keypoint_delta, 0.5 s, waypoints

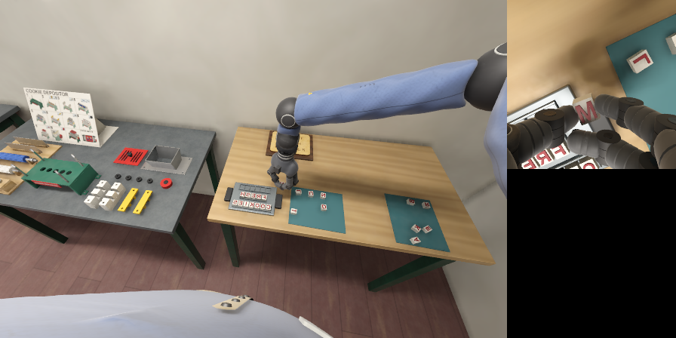R 119 721 511, 3 100 -2, 77 -3 -63, 2, tips 0 -24 177, 15 12 177, -15 -11 160. Base. Camera 799, 0 77 64, 100 0 0

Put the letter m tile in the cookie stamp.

R444521504505500498499500505t500504499i500496499m500500500 B500500500
